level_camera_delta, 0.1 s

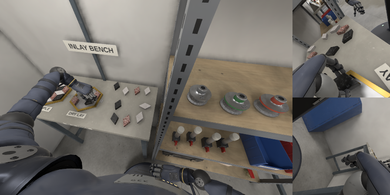R 87 732 48, -27 88 40, -96 -20 -19, 96, tips 15 -12 123, 21 106 124, 4 106 125, -13 107 122, -28 104 102. L -379 566 427, 2 100 0, -98 2 19, 37, tips 15 -19 124, 23 -72 126, 6 -72 125, -11 -43 56, -22 -42 51. Base. Camera 1440, 0 79 62, 100 0 0

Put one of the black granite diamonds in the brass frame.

Ri500500500r500500500 L501512498500500501485t501484497i499508499m500506498r500500500l501501501 B500500500
